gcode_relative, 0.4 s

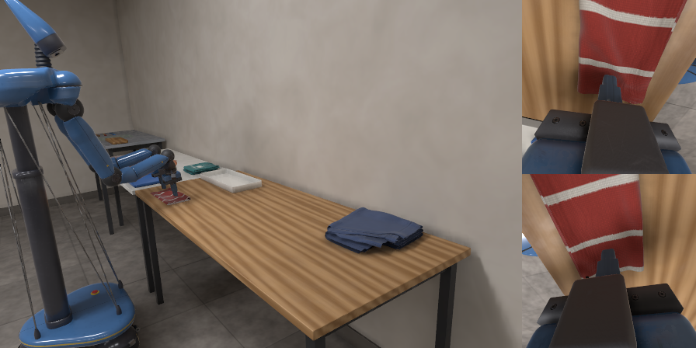R 550 -104 41, 11 7 -99, 99 -1 11, 0. L 551 87 41, 11 -8 -99, -99 -1 -11, 0. Base. Camera -123 -2041 628, 53 81 -24, 83 -56 -5

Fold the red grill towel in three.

T1 G91 G1 X3.1 Y-1.0 Z-20.1 A-0.4 B0.6 C0.0 S0.4
T2 G91 G1 X1.6 Y0.7 Z-21.1 A0.4 B0.6 C-0.5 S0.1
